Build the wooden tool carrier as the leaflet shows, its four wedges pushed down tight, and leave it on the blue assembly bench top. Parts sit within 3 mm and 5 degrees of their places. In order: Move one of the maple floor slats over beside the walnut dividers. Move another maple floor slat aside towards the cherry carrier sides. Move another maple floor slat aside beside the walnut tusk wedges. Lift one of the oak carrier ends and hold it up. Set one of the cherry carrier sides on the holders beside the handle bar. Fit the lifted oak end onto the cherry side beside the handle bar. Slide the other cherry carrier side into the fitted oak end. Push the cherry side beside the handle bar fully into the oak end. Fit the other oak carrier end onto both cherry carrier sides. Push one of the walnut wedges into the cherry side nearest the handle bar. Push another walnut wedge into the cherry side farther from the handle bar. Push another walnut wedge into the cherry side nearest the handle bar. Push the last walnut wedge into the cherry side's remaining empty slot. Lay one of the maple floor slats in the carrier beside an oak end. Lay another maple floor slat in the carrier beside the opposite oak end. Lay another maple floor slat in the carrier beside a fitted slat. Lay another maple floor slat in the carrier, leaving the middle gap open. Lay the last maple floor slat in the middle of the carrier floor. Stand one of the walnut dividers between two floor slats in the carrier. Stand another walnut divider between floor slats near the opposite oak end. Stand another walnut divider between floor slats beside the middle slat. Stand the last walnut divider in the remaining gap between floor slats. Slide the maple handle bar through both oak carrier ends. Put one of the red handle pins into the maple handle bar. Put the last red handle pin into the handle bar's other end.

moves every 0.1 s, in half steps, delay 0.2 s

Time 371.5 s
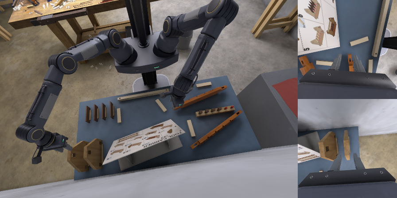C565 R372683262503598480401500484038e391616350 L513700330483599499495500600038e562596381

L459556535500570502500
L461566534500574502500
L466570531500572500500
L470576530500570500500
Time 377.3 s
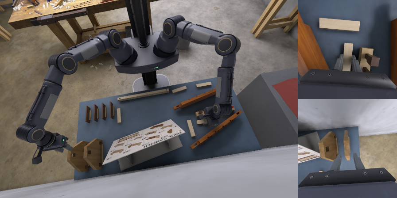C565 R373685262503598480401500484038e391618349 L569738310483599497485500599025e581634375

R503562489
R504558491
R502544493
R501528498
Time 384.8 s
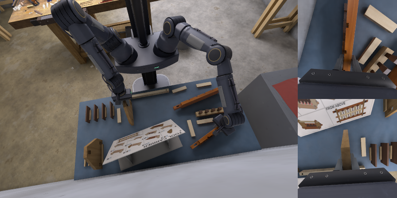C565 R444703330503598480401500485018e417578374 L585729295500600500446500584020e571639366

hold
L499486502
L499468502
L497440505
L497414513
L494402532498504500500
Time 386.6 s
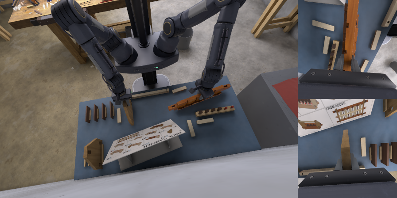C565 R444703331503598480401500485018e417578374 L552701343500600499468501595020e569588398

L380524548500512502500
L381530536500512500500
L376536522500512500500
L382544505500512500500
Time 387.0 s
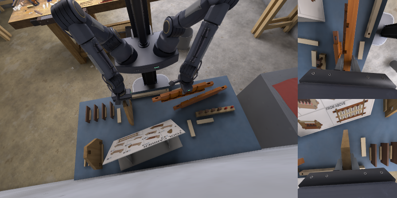C565 R444703331503598480401500485018e417578374 L532705353500600500476500597020e563587393

L393554491500510502500e429548412
L412562485e433556420
L435566487498504500500e436556433
L457558492498502500500e447546453
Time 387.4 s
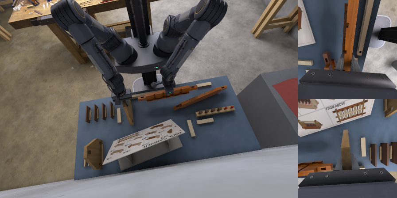C565 R443703330503598480401500485018e417578374 L508715355500600500484500599020e548593377

L472542497
L487522499
L496506501
hold
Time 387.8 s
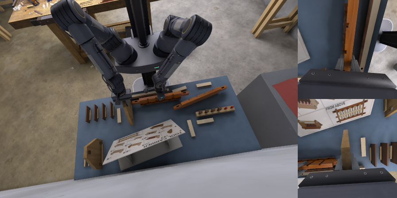C565 R443703330503598480401500485018e417578374 L497728353500600500485500599020e536603365

hold
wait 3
L502498501
hold
hold
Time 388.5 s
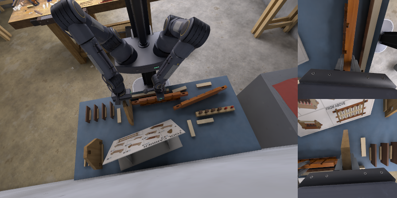C565 R443703330503598480401500485018e417578374 L497729353500600500485500599020e535603365

hold
L492496500
L483496498
L477496498
L472498497
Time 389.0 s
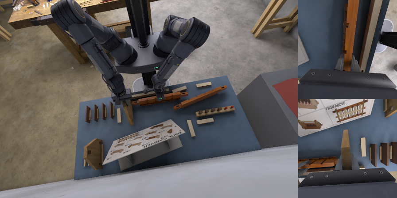C565 R443703330503598480401500485018e417578374 L496729352500600500485500599020e535603365

L460498496
R507498504499500496500 L447498495
L443496494
L447496493
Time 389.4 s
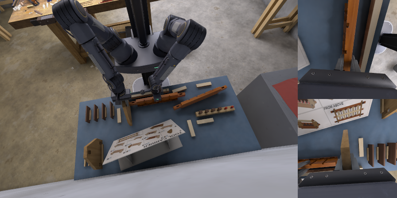C565 R441703330499598479401495484019e419578375 L490729352500600500485500599020e532604364

L455498495500502502500
L466498496
L474496494
hold
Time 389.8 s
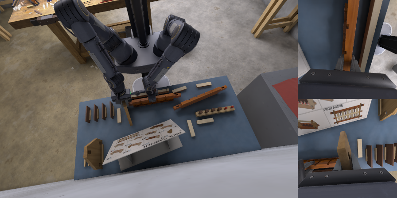C565 R441703330497597477402493484023e421577375 L483729351501600501485499599020e526606362

hold
R521500511 L485496498
L487496497
L500496500
L515496502
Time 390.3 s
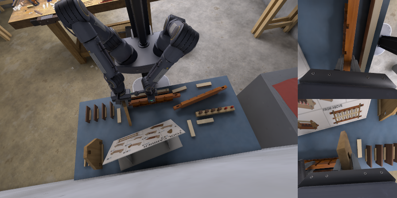C565 R441703329496597477402492484024e421577375 L482729350501600501485499599020e526607362

L528496505
L537494507
L543494508
L546496509
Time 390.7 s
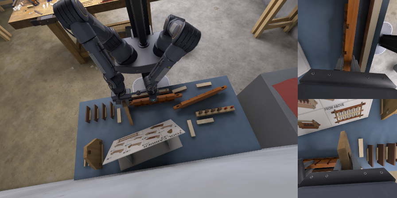C565 R442703330499598478401496484022e419578375 L486729351501600501486500599020e528605363

L539496507
L530494505
L517496504
hold
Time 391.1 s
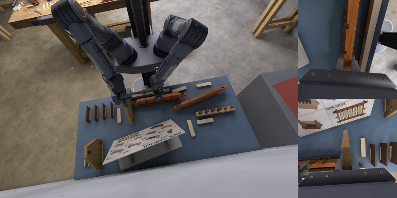C565 R443703330503598479401500485018e417578375 L495729352500600500486500599020e534603365

hold
hold
L492498502
L482498502500498500500
